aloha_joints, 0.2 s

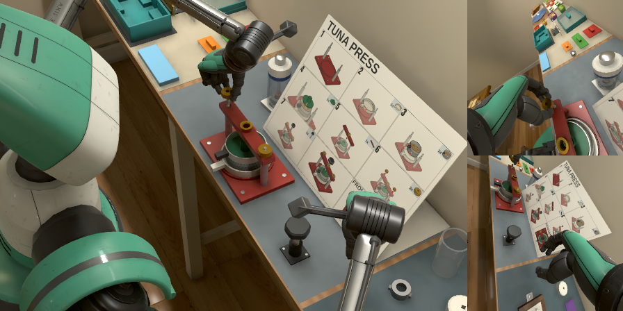R joints 60 66 -32 117 91 -80 -7, 465 -218 170, 0 -1 -100, 64 76 -1, 34, tips 15 22 124, 23 71 126, 6 71 125, -10 40 66, -21 39 60. L joints 139 33 -130 105 105 -103 155, 461 229 148, 1 0 -100, 17 -99 0, 19, tips 15 -29 124, 25 -63 125, 6 -63 125, -10 -43 56, -22 -42 51. Torso joints 228. Base. Camera 19 -672 1041, 30 60 -74, 89 -46 -1
[2.433, 0.576, -2.269, 1.824, 1.828, -1.802, 2.701, 0.20, 0.015, -0.029, 0.124, 0.025, -0.063, 0.125, 0.006, -0.063, 0.125, -0.010, -0.043, 0.056, -0.022, -0.042, 0.051, 1.043, 1.153, -0.554, 2.035, 1.584, -1.396, -0.126, 0.35, 0.015, 0.022, 0.124, 0.023, 0.071, 0.126, 0.006, 0.071, 0.125, -0.010, 0.040, 0.066, -0.021, 0.039, 0.060, 0.228, 0.000, 0.000, 0.000]

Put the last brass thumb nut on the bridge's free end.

[2.422, 0.572, -2.273, 1.822, 1.821, -1.796, 2.706, 0.04, 0.018, -0.052, 0.117, 0.022, -0.050, 0.121, 0.006, -0.054, 0.121, -0.010, -0.043, 0.056, -0.021, -0.041, 0.052, 1.044, 1.153, -0.554, 2.036, 1.584, -1.396, -0.125, 0.35, 0.015, 0.022, 0.124, 0.023, 0.071, 0.126, 0.006, 0.071, 0.125, -0.010, 0.041, 0.065, -0.021, 0.039, 0.059, 0.228, 0.000, 0.000, 0.000]
